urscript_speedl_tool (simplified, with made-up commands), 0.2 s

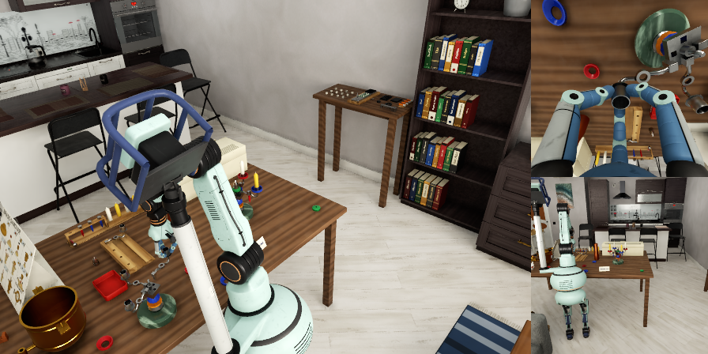R -445 1016 1151, 0 100 4, -97 1 -22, 20, tips 0 -17 145, 16 9 146, -16 9 146. Base. Camera 1230, -3 52 85, 100 6 0

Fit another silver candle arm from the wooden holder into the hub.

speedl(in_tool([0.040, 0.030, 0.019, -0.13, 0.12, -0.16]), a=5)
rq_move(246)
set_thumb([0.000, 0.000, 0.000])
set_index([0.000, 0.000, 0.000])
set_middle([0.000, 0.000, 0.000])
set_base([0.000, 0.000, 0.00])
